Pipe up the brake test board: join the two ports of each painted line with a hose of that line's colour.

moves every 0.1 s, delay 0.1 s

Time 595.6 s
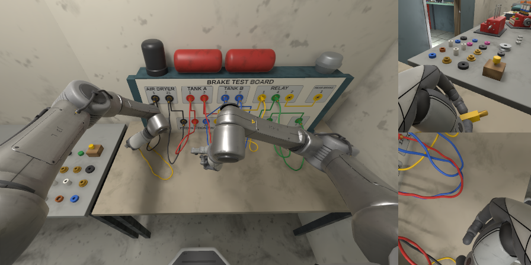C548 R499619328429555544562579500009t517533622i518569624m507547580r489544571e597592310 L412663379459581541571500571002t518463622i519438622m507452568r489453560e423561329 E499547

Lt501492497
hold
L500499499
hold
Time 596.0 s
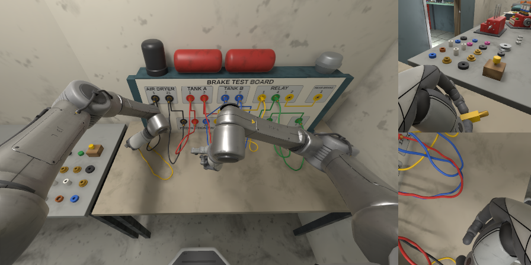C548 R499619328429555544562579500009t517533622i518569624m507547580r489544571e597592310 L412663379459581541571500571002t517463622i520438623m507452568r489453560e423561329 E499547

hold
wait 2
R510499499 L501488495
R522499499 L501475491500501500500
R535499499 L500459486504506499500t502490497i501509496e477459498
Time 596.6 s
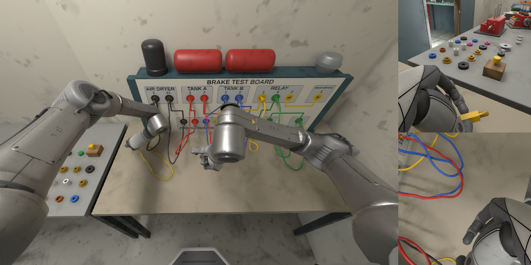C548 R502619328429556544562579500009t517533622i518569624m507547580r489544571e602592308 L412660378459581541571500571002t517463622i520438623m507452568r489453560e421556329 E499547

R545499499500500499500 L500448483509511498500t502488496i501511495
R549499499 L501442481512514497500t502486495i501513494
R549499499 L501442481511514496500t502484494i502515492
R549500500 L501442482510514496500t502482493i503517491
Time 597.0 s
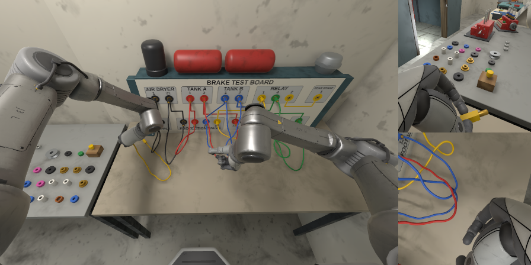C548 R517619328430556544562578499009t517533622i518569624m507547580r489544571e616588300 L412643374468577555580490560001t518462622i519438623m507452568r489453560e411538326 E499547

R549500500 L500443484510513496500t503480491i504518489
R548499500 L500444485510513496500t503480491
R547499500 L501443485510513495500t503479491i502520488
R538499500 L501443485510513495500t503479491
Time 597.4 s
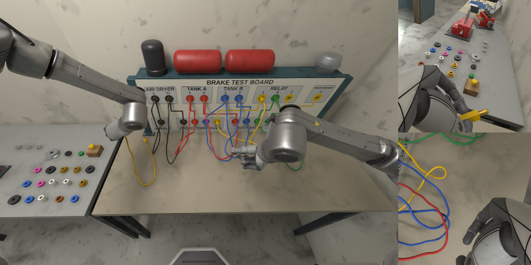C548 R539619328430556544562578499009t517533622i518569624m507547580r489544571e639575278 L414616367488568572589476538001t518462622i519439623m507452568r489453560e395510313 E499547

R526499499 L501443487509512494500e460473456
R513499499 L500443488509512494500e457479451
L499443489509513494500e460480447
L501443490509513494500e465481445
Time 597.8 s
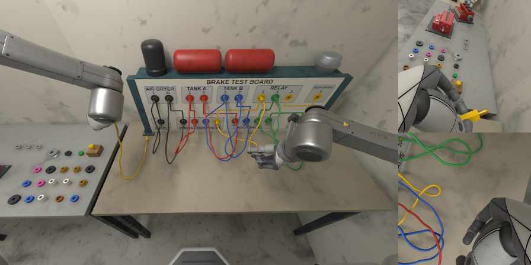C548 R549619329430556544562578499009t517533622i518569624m507547580r489544571e644570271 L415591363508558581592464517001t518462622i519439623m507452568r489453560e378499293 E499547

L502444490509513493500e465489442
L502443490509513492500e465497439
L501442490508513492500e466505439
L501443491508514492500e468512440
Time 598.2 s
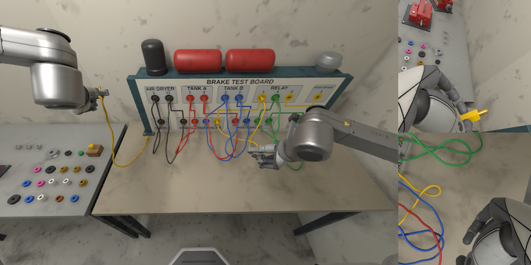C548 R549619329430556544562578499009t517533622i518569624m507547580r489544571e644570271 L417570360526548584589455498001t518462622i519439623m507452568r489453560e367496275 E499547

L501443492508515491500e472520444
L501443493508515490500e476525450
L500443494508515489500e481527458
L501445495508515489500
